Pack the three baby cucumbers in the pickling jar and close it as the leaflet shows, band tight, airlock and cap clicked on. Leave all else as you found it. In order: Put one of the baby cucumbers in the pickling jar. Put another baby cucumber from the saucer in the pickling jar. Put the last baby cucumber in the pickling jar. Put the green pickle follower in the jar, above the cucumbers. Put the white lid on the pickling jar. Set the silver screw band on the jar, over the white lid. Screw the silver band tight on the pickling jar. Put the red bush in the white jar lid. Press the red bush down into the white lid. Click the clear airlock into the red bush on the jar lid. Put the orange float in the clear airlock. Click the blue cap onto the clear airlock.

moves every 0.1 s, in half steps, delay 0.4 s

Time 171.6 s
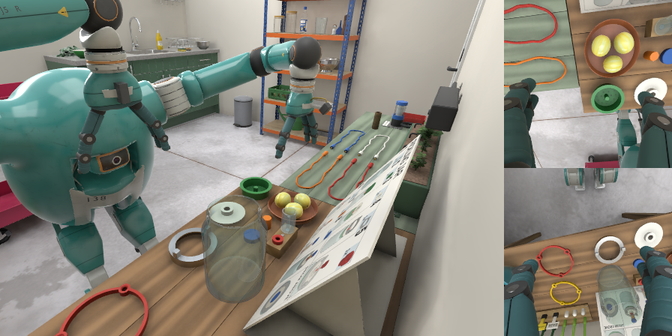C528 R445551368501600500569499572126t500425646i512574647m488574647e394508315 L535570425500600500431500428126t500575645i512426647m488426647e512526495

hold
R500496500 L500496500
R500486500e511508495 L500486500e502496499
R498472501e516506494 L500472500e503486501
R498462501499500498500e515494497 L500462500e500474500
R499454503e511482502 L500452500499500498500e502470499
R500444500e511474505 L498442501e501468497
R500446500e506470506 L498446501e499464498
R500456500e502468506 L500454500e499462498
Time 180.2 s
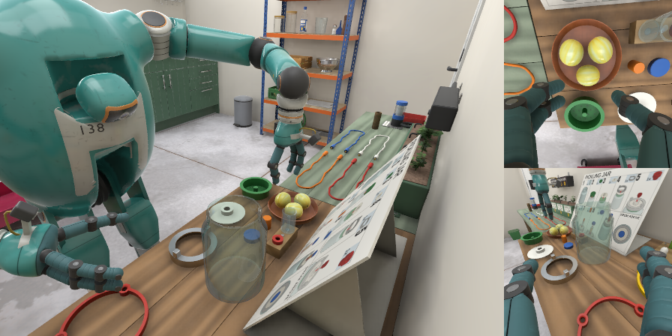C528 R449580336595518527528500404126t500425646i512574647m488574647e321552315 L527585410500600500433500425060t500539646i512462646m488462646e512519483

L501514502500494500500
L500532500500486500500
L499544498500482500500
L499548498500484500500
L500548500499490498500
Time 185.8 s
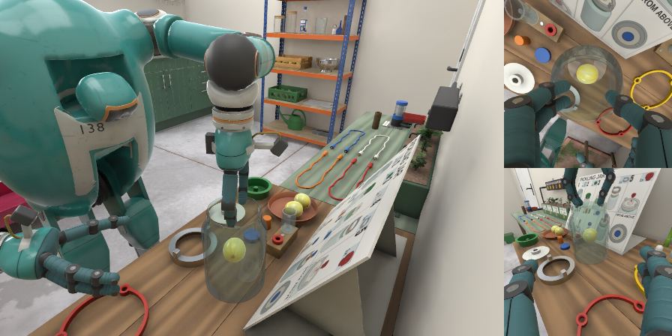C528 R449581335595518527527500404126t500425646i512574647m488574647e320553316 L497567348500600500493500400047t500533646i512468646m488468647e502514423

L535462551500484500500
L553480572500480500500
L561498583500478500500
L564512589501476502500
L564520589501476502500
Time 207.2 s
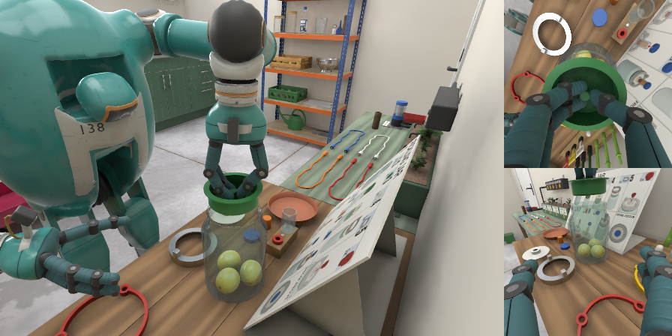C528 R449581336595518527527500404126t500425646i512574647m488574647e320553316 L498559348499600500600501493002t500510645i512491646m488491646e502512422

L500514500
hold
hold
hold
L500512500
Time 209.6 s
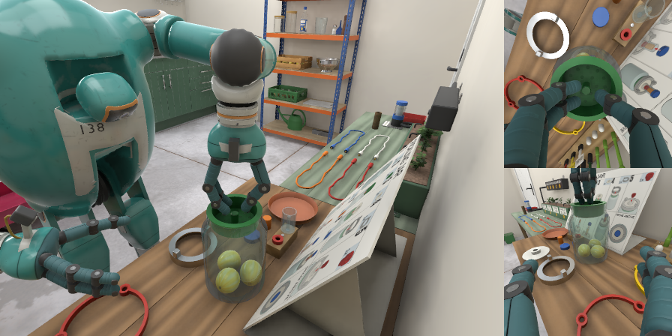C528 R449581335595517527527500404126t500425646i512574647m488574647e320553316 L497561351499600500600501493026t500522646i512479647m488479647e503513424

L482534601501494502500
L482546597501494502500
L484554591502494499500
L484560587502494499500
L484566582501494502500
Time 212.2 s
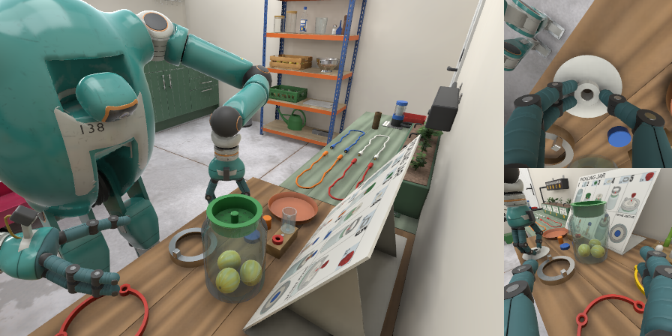C528 R449581335595518527527500404126t500425646i512574647m488574647e320553316 L489606401500600500600500506030t500524645i512478647m488477647e508538473

hold
hold
L501476497
L503452492502498499500
L506428481502496499500
L507414470500496500500
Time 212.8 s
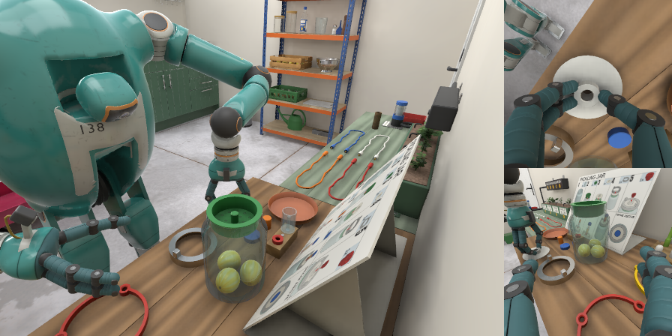C528 R449581335595518527527500404126t500425646i512574647m488574647e320553316 L489606401500600500600500506025t500522645i512480646m488479646e508538474

L507406461500496500500
L507406456500496500500
L508406451500496500500
L510408450500494500500
L510412445
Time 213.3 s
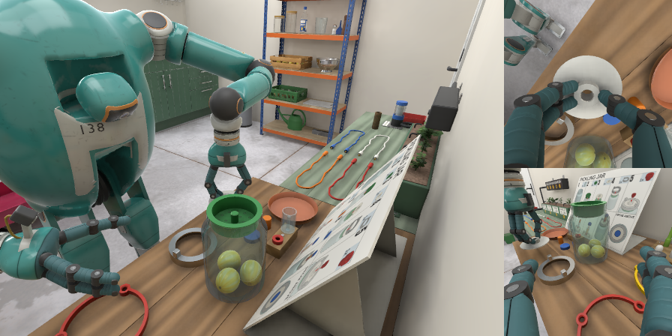C528 R449581335595517527527500404126t500425646i512574647m488574647e320553316 L490589397500600500600500508025t500522645i512480646m488479646e511530468

L511418438500496500500e501446436
L511434425500494500500e497434429
L512448415500494500500e488442421
L514466405500496500500
L515478402500496500500
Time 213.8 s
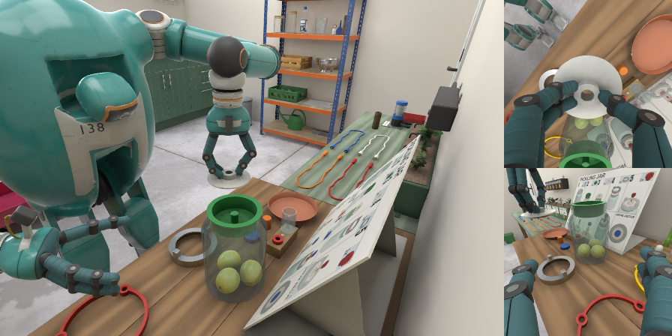C528 R449581336595518526527500404126t500425646i512574647m488574647e320553316 L493563381500600500599500512025t500522645i512480646m488479646e513517453

L515486402499496498500
L514490409499496498500
L510494427
L508496451499498498500
L505498475
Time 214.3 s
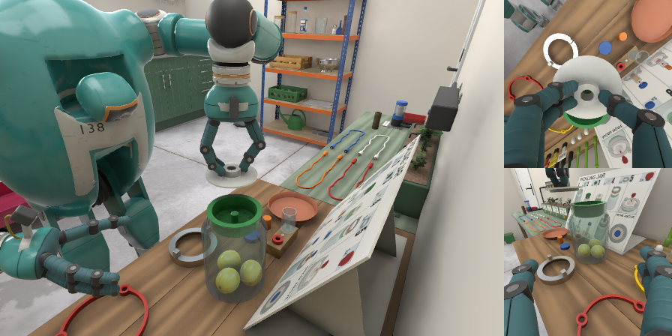C528 R449581335595518526527500404126t500425646i512574647m488574647e320553315 L496554359499600501599501517025t500522645i512480646m488479646e507507430

hold
hold
L500500500
L500502500
L498512510
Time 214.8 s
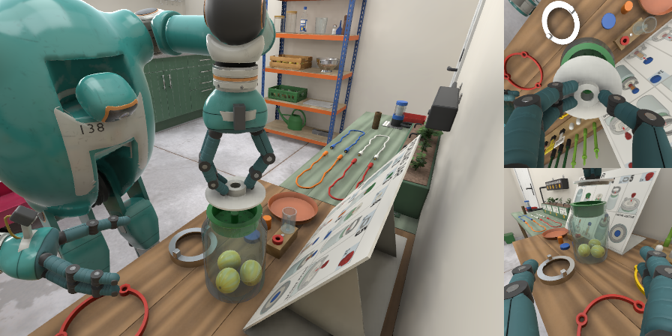C528 R449581335595518527527500404126t500425646i512574647m488574647e320553315 L498552345500600500598500518025t500522645i512480646m488479646e500505419

L496524518
L497530520
L497530515
L497528508
L499526503
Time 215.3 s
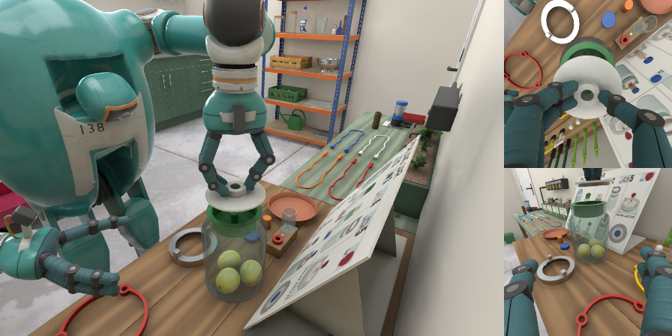C528 R449581335595518527527500404126t500425646i512574647m488574647e320553316 L498555347500600500598500518025t500522645i512480646m488479646e502507421

L500524500
L500522500
L500514500
hold
hold
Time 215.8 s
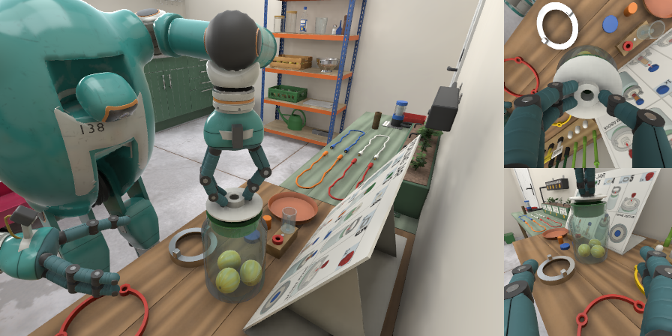C528 R449581335595518527527500404126t500425646i512574647m488574647e320553316 L497562349500600500598500518025t500522645i512480646m488479646e503511423

L500502500t500489496i500509497m500508498
L500498500t500496499i500503499m500503499
Lt500501500i500499500m500499500
Lt500502500i500498500m500498500
Lt500503500i500497500m500497500
L500498500t500504500i500496500m500496500
L500490500t500512500i500487500m500488500
L498482501t500520500i500479500m500480500
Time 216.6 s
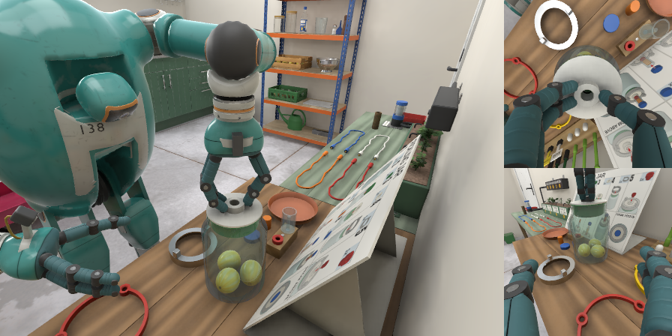C528 R449581335595518527527500404126t500425646i512574647m488574647e320553316 L497563349500600500598500518029t500524645i512478646m488477646e503512423

L495476507500498500500t500526500i500474500m500474500
L491474514t500528500i500472500m500472500
L484476526500496500500t500527500i500472500m500472500
L475484535t500519500
L468496543501496502500
L464508548501496502500
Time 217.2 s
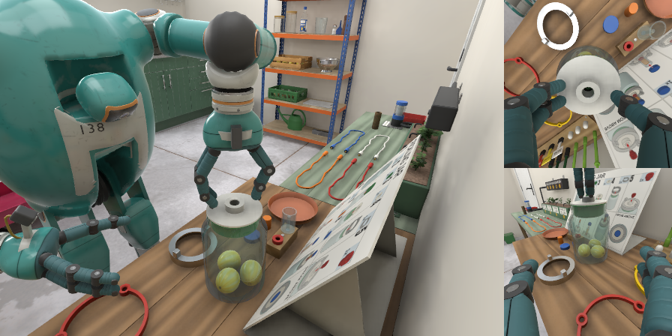C528 R449581335595517527527500404126t500425646i512574647m488574647e320553316 L496559350500600500598500519074t500547646i512455647m488455647e504509424

L463522546501496502500
L464532539500496500500
L465540532500494500500
L466544526
L468548521501496502500
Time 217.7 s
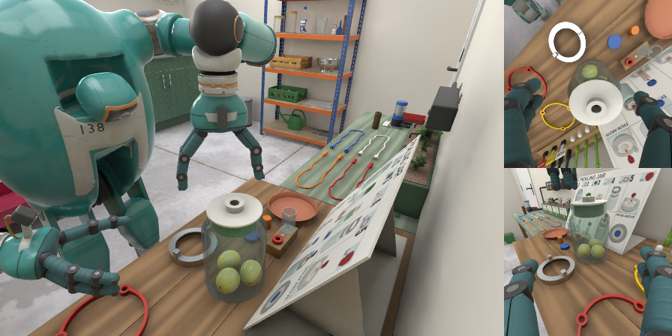C528 R449581335595518527527500404126t500425646i512574647m488574647e320553316 L489558360500600500597500522121t500570646i512432647m488432647e508511433

L468552516501496502500
L470554511500496500500
L471554506500496500500
L474556502500496500500
L478554500500496500500
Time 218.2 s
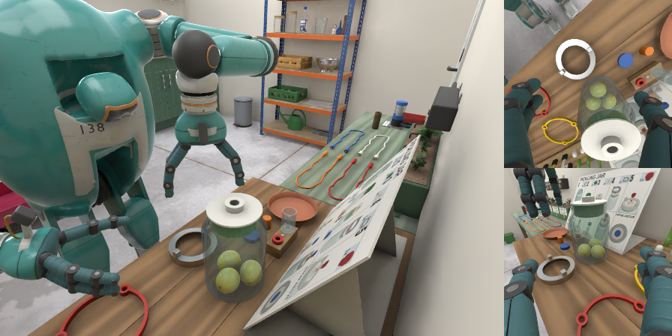C528 R449581335595518527527500404126t500425646i512574647m488574647e320553316 L480570368500600500596500527121t500570646i512432647m488432647e508519437

L482548500
L490540498498498501500
L496532500498498501500
L498522501500498500500
L500512500
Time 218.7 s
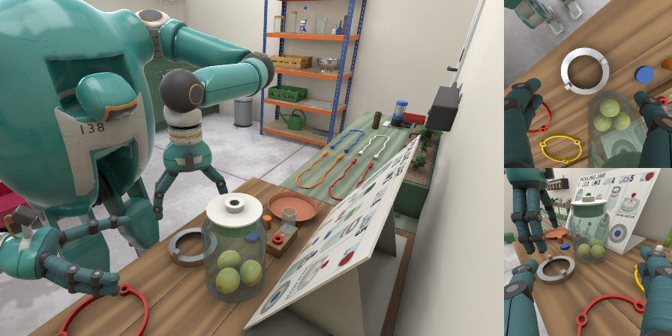C528 R449581335595518527527500404126t500425646i512574647m488574647e320553315 L473584369500600500595500530121t500570646i512432647m488432647e506527436

hold
hold
hold
L503516501
L503534501
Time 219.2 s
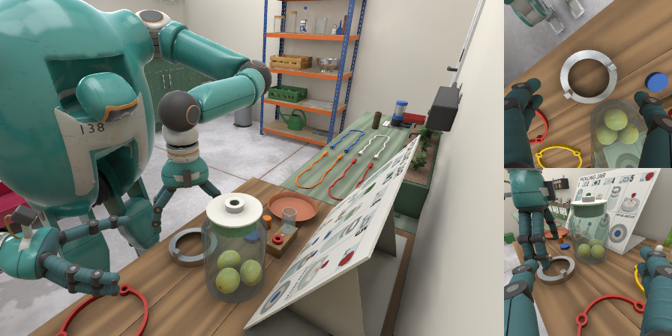C528 R449581335595518527527500404126t500425646i512574647m488574647e320553316 L472590369500600500595500531121t500570646i512432647m488432647e505530436

L503544501
L502544499
L500544500
L500542500t500495500i500503500m500504500
L500536500t500487500i500511500m500512500
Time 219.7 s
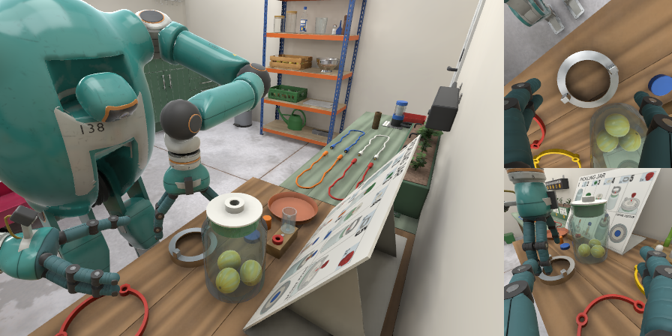C528 R449581335595518527527500404126t500425646i512574647m488574647e320553316 L473596369500600500595500531121t500570646i512432647m488432647e504533437

L500530500
L500516500t500491500i500510500m500509500
Lt500498501i500501500m500503501
L500504500t500485503i500511502m500513502
Lt500471502i500521502m500523502
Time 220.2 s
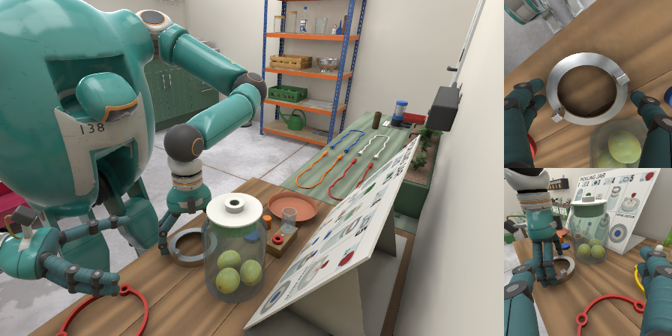C528 R449581335595518527527500404126t500425646i512574647m488574647e320553316 L473607369500600500595500531104t500561646i512440647m488440647e502538437

Lt500466500i500524501m500527501
Lt500465498i500528499m500530499
Lt500464497
Lm500530499
R503500501 L499498503t500457495i500532499m500534498
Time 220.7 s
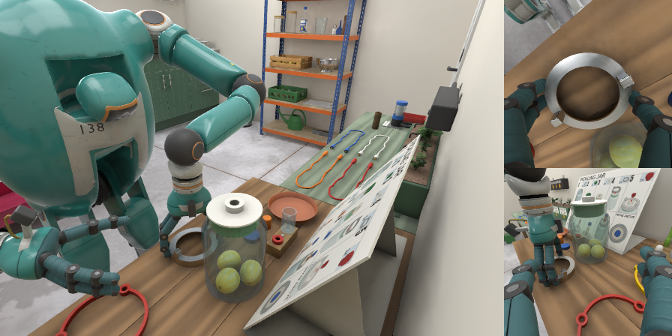C528 R449581335595518527527500404126t500425646i512574647m488574647e320553316 L473607369500600500595500531099t500559646i512443647m488443647e502539437

R522506504 L501484506500498500500t500450492i500538497m500540496
R546514510 L506470512500496500500t500451493i500537498m500539497
R572520517 L517468534500490500500t500454494i500535498m500538497
R590528521 L525472557501486502500t500457495i500533499m500535498
R598530524 L532462571501482502500t500461497i500530500m500532499
R598530524 L536442569500480500500t500464498i500527500m500529499
R585524521 L534422552500480500500t500467498i500525500m500528499
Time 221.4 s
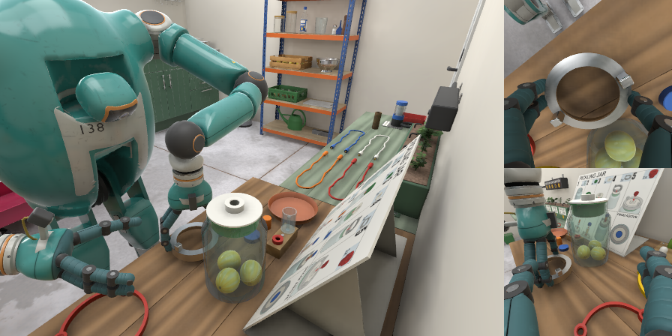C528 R458583337595517526527500404126t500425646i512574647m488574647e330556311 L474603372500600500594500535099t500559646i512443647m488443647e504537441

R575520520 L529410530500480500500t500468499i500524500m500527500
R567516517 L526402507502478499500t500469499m500526500
R562514515 L523402488503478501500i500523500e512442489
R552512514 L524404468501478502500
R541508510t500504500i500496500m500496500 L525412453500480500500t500467499i500525500m500527500
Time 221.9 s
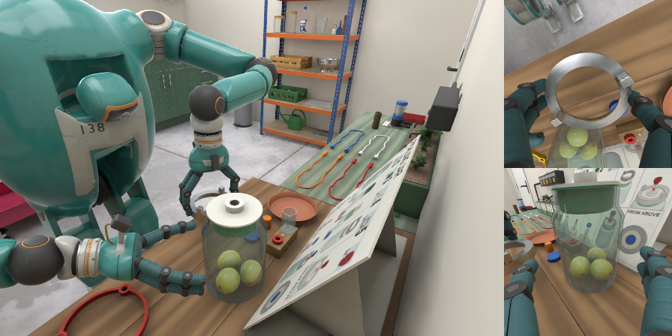C528 R484591344595517526527500404126t500425646i512574647m488574647e357562307 L483583388500600499585500553100t500559646i512443647m488442647e511528457

R523504506t500512500i500488500m500488500 L524422438502480499500
L526434424502478499500t500466498i500526500m500528499
Rt500510499i500489499m500489499 L527452412500478500500
Rt500509503i500495502m500495502 L527468408500480500500
Rt500527505i500479504m500479504 L529486408500480500500
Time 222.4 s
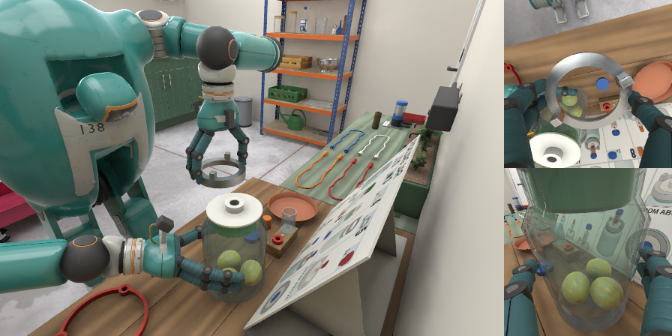C528 R495592347595517526527500404122t500430646i512569647m488569647e370564309 L489561378500600500574500567100t500559646i512443647m488442647e513514449

Rt500548501i500463503m500464503 L527500412499482498500
Rt500554497i500457501m500457501 L522512430499486498500
Rt500555495i500455499m500456499 L516514453499490498500t500467499i500525500m500527500
Rt500555494 L510510477
hold
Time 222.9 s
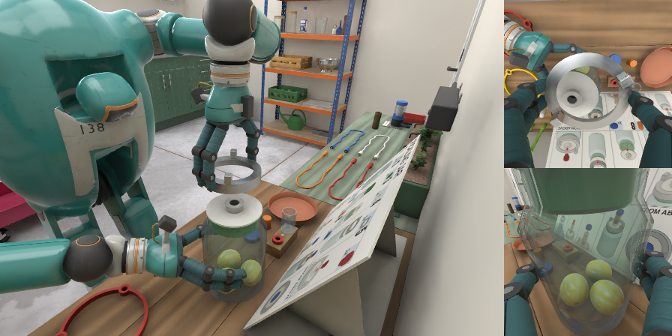C528 R495593347595517526527500404113t500435647i512564647m488564647e370563309 L496554354499600501560500580100t500559646i512443647m488442646e505508427

Rm500456499
hold
L498502501
L495512503
L491524505
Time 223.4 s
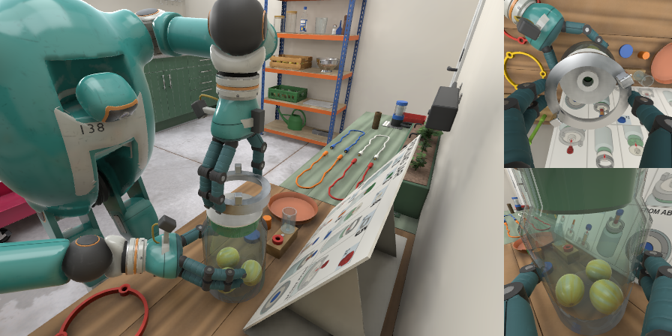C528 R495593347595517526527500404112t500435647i512564647m488564647e370563309 L498555348500600500556500583100t500559646i512443647m488442647e502508422

L491528505
L495524503
L498524501
L498526501
L500524500
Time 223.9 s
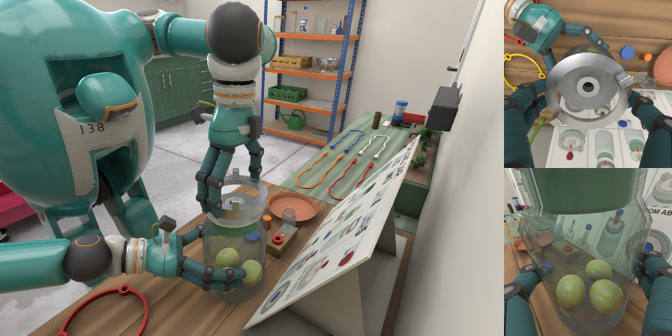C528 R495593347595517526527500404112t500435646i512564647m488564647e370563309 L497560349500600500556500583100t500559646i512443647m488442647e503510423

L500520500
L500514500
hold
hold
L500510500500526500500
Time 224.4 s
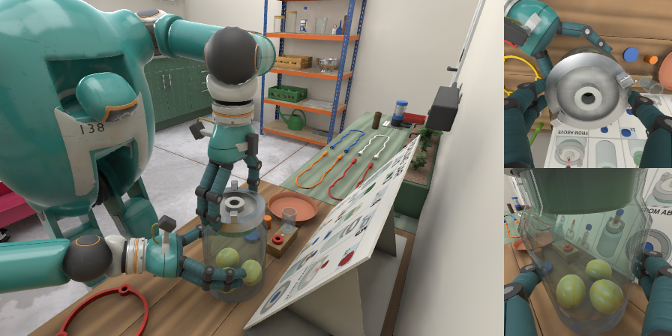C528 R495593347595517526527500404112t500435646i512564647m488564647e370563309 L497565349500600500556500583100t500559646i512443647m488442646e503513423

L500510500500556500500
L500510500500582500500t500468499
L500510500502598499500
L500510500502608499500
L500510500500610500500
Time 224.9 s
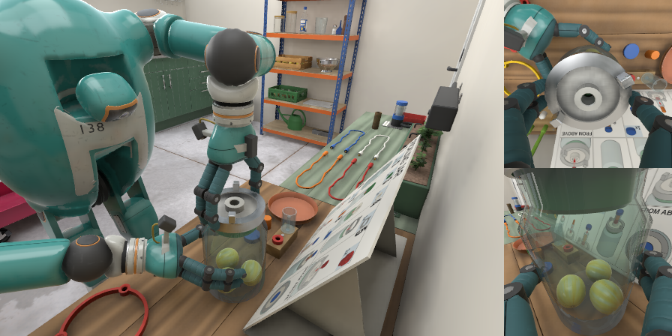C528 R495593347595517526527500404112t500435647i512564647m488564647e370564309 L497565349500600499571501570100t500559646i512443647m488442646e503513424

L500508500500610500500
L500508500499610498500t500469499i500523500m500525500
L499508498499610498500
L499508498500610500500
L497508499502610499500t500470500i500522501
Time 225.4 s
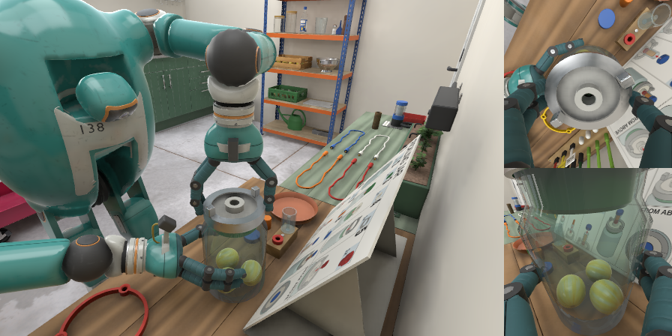C528 R495593347595517526527500404112t500435647i512564647m488564647e370563309 L497566349500600500599500484100t500560646i512443647m488443646e503511423

L497508499499610498500t500471500m500524501
L497508499499610498500
L498508501500610500500
L497508499500610500500
L498506501498610501500
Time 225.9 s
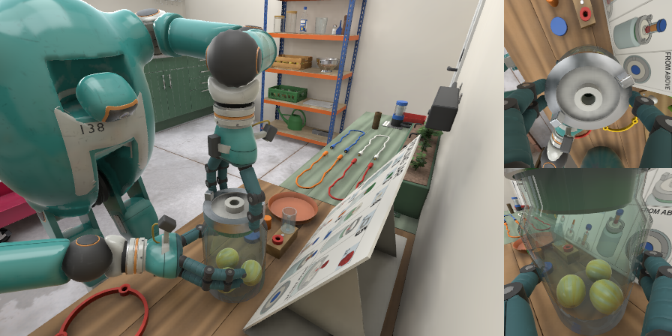C528 R495593347595517526526500404112t500435647i512564647m488564647e370563309 L497566349500600500531500405100t500559646i512443647m488443646e503510423

L498506501498610501500t500469500i500523501m500525501
L498506501498610501500t500468499i500525501m500527500
L498506501500610500500t500467499
L498506501500610500500t500466499i500526501m500528500
L498506501498610501500
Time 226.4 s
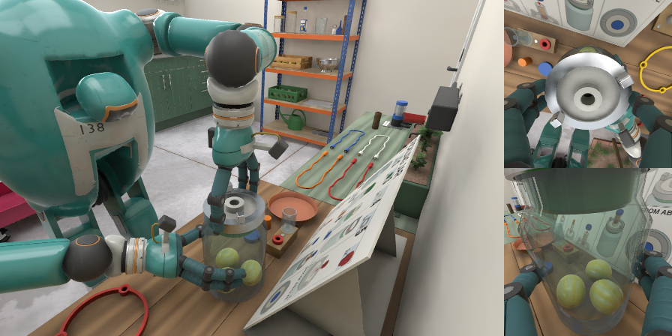C528 R495593347595517526526500404112t500435646i512564647m488564647e370563309 L497566349500600500445500416100t500559646i512443647m488442646e503509423

L499506503499610503500t500467499
L499506503501610502500
L499506503500610500500t500466498
L499506503500610500500e501508502
L499504503501610502500
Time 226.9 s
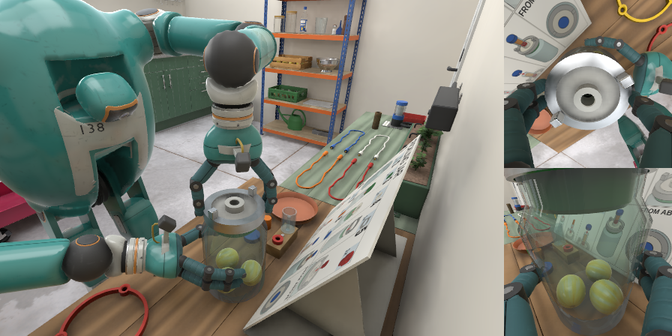C528 R495593347595517526526500404112t500435646i512564647m488564647e370563309 L497566348500600500400500500100t500559646i512443647m488442646e503508423

L501504502501610502500
L501504502500606500500t500474500i500520501m500522501
L501504502502590499500t500491501i500507501m500507501
L500504500502570499500t500501500i500499500m500499500
L500504500500542500500t500502500i500498500m500498500
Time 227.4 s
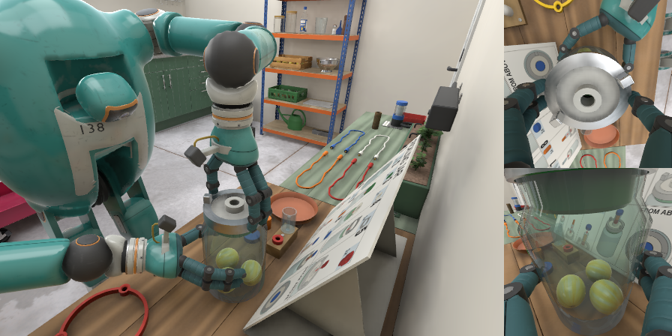C528 R495593347595517526526500404112t500435646i512564647m488564647e370563309 L497566349500600499455501589100t500559646i512443647m488442646e503508424

Lt500503500i500497500m500497500
Lt500503500i500496500m500496500
Lt500505500i500494500m500495500
Lt500503500i500497500m500497500
hold
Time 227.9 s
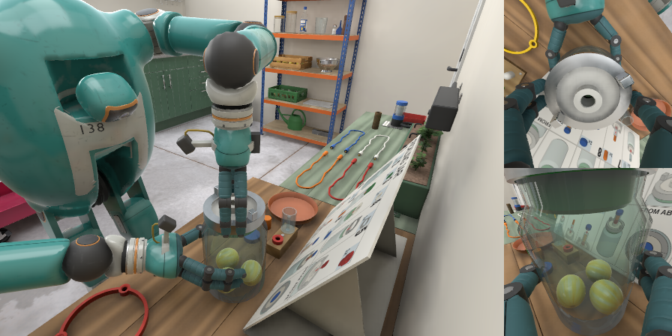C528 R495593347595517526526500404112t500435646i512564647m488564647e370563309 L497567349500600499496501600106t500562645i512439647m488439646e503508424

L500500500501498502500
L500500500501478502500
L500500500500450500500
L500502500500422500500
L500502500500404500500
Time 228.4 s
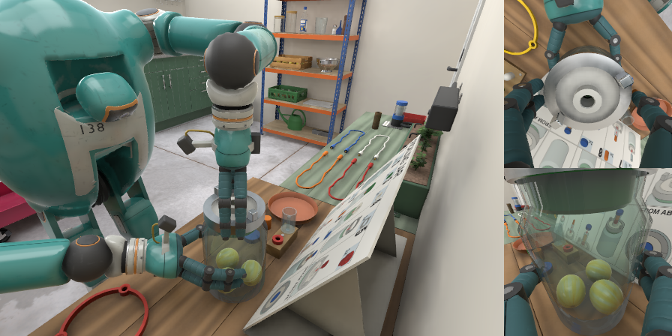C528 R495592347595517526527500404112t500435646i512564647m488564647e370563309 L497566349500600500494500600114t500566645i512436647m488435646e503508423

L500502500500396500500
L500500500500394500500
L500500500501394502500t500499500
L500500500501392502500
L498502501500392500500
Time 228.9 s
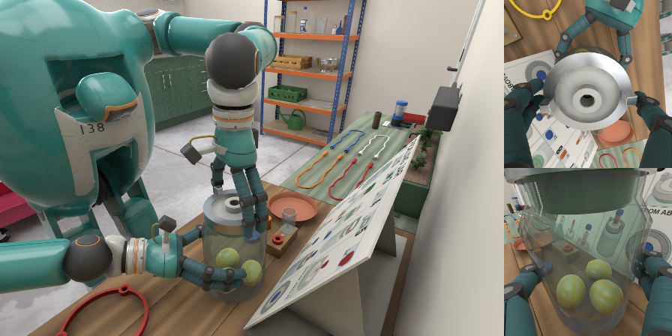C528 R495592347595517526527500404112t500435646i512564647m488564647e370563309 L497567349500600500431500572114t500566645i512436647m488435646e503508423

L498502501502392499500
L501500502500394500500
L500500500500394500500
L500500500500394500500
L500500500501394502500
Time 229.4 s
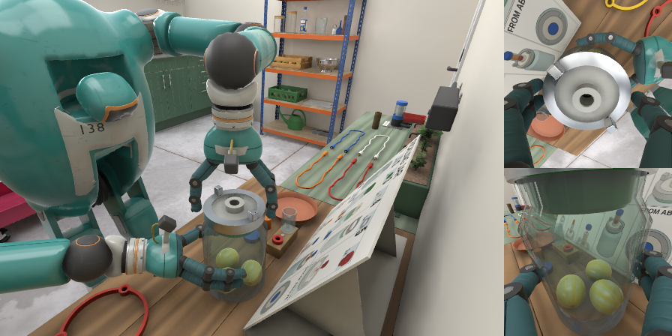C528 R495593347595517526527500404112t500435646i512564647m488564647e370563309 L497567349500600500402500482113t500565645i512436647m488435646e503509423

L500500500500394500500
L500500500500394500500e500510500
L500500500500394500500
L500502500500392500500
L500500500500392500500
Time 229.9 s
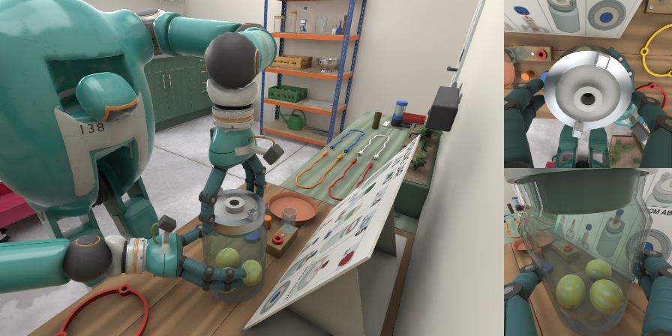C528 R495593347595517526527500404112t500435646i512564647m488564647e370563309 L497566349500600500460500408113t500565645i512436647m488435646e503509423

L500500500501394502500
L500500500501394502500
L500500500500394500500
L500500500500394500500
L500500500500394500500t500497500i500503500m500504500
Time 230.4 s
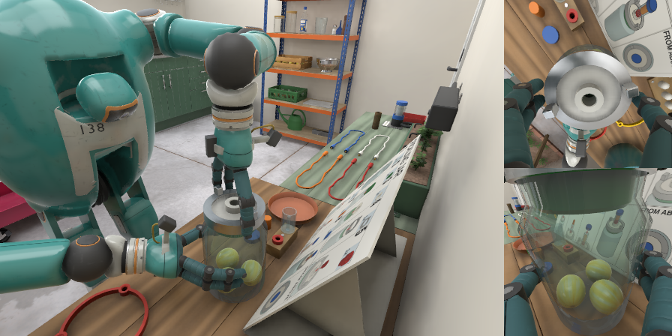C528 R495593347595517526527500404112t500435646i512564647m488564647e370563309 L497566349500600500562500422113t500565645i512436647m488435646e503511423

L500502500502410499500t500489500i500511500m500511500
L500500500500430500500t500489502i500508501m500509502
L500500500500458500500t500472501i500520502m500520502
Lt500454497i500532501m500534501
Lt500448492i500539498m500540498
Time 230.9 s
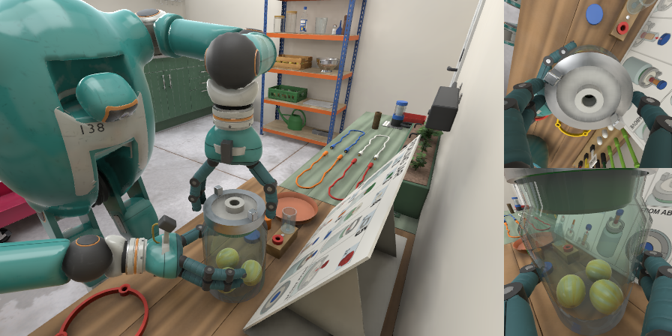C528 R495593347595517526527500404112t500435646i512564647m488564647e370563309 L497567349500600500600500494106t500562645i512439647m488439646e503512423

Lt500447491i500541497m500542496
Lt500446489i500541496m500542496
L498502501501510502500m500543496
L498504501501522502500
L497504499500542500500
L497504499500562500500
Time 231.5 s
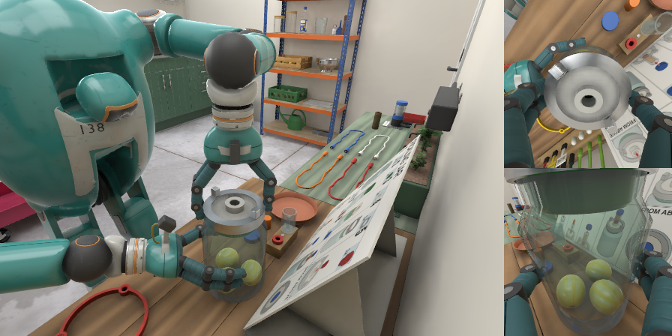C528 R495593347595517526527500404112t500435646i512564647m488564647e370563309 L497566349501600500599499513099t500558646i512443647m488442647e503512423

L498504501500584500500
L498504501500604500500
L498504501500612500500
L498504501500614500500
L498504501500614500500
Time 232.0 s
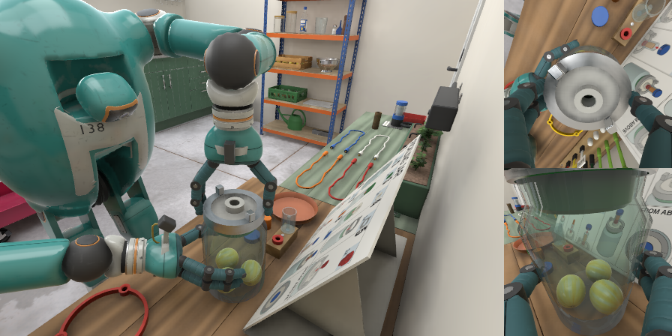C528 R495593347595517526527500404112t500435646i512564647m488564647e370563309 L497567349500600500597500477099t500558646i512442647m488442647e503511423

L498504501500616500500
L498504501500616500500
L498502501500616500500
L498502501500616500500
L499502503500614500500
